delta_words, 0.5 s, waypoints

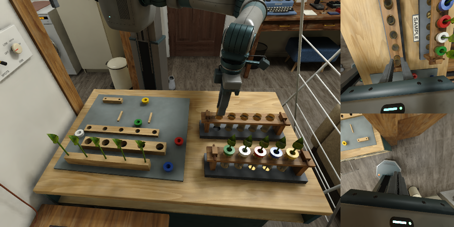R -532 226 944, 0 100 0, -90 0 43, 2. L 161 478 491, -3 100 2, -9 1 -100, 25. Base. Camera 1485, -4 71 70, 100 5 0

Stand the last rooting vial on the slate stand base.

R left 1 tipaway 0 open 4 L down 32 away 1 tipaway 0 close 24 B500500500
